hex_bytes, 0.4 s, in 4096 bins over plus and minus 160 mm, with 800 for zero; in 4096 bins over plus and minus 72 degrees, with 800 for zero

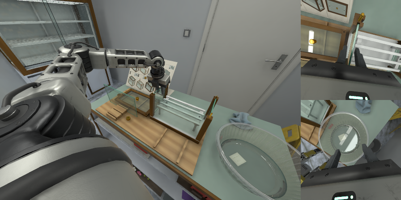R 481 243 148, -6 95 30, 98 0 20, 67. L 60 340 508, 18 95 25, 82 -1 -57, 24. Base. Head 47 39. Camera 513, 0 63 78, 100 0 0

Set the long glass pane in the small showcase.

8008008008008008006328BB7D150E81B7F97CDC89800800800800800
